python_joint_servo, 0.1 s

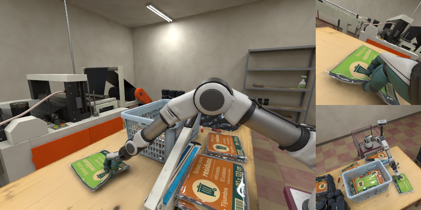R joints -12 56 -6 79 12 -2 12, 1084 27 24, 19 18 -97, 97 -17 16, 35, tips 15 22 124, 21 65 124, 3 79 126, -12 85 122. Camera 563 427 514, 50 -84 -23, -86 -51 -1
arm.servo_j([-0.206, 0.983, -0.106, 1.377, 0.207, -0.039, 0.202])
arm.gripper.move(0.035)
arm.move_thumb(0.015, 0.022, 0.124)
arm.move_index(0.021, 0.065, 0.124)
arm.move_middle(0.003, 0.079, 0.126)
arm.move_ring(-0.012, 0.085, 0.122)

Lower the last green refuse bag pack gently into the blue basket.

arm.servo_j([-0.241, 0.990, -0.141, 1.415, 0.228, -0.131, 0.216])
arm.gripper.move(0.033)
arm.move_thumb(0.015, 0.023, 0.124)
arm.move_index(0.021, 0.068, 0.125)
arm.move_middle(0.004, 0.073, 0.125)
arm.move_ring(-0.013, 0.084, 0.122)
